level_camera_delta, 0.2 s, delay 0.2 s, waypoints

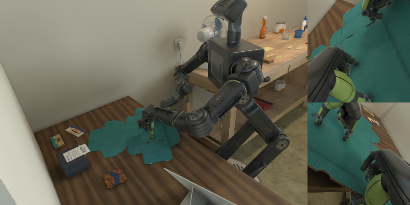R -2 750 1133, -19 98 -2, -97 -19 -15, 28, tips 16 17 107, 16 75 108, 6 44 74, -10 40 66, -21 39 60. L -99 761 1004, -1 100 -1, 38 -1 -93, 48, tips 12 -6 126, 12 -93 127, 6 -45 63, -10 -42 56, -22 -42 51. Base. Camera 778, -5 49 87, 100 10 0

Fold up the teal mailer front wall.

R444473491500500499497t499503498i500500500m500500501r500500500l500500500 L508523495498500497485t503495500i503508501m500500500r501501500l501501501 B500500500
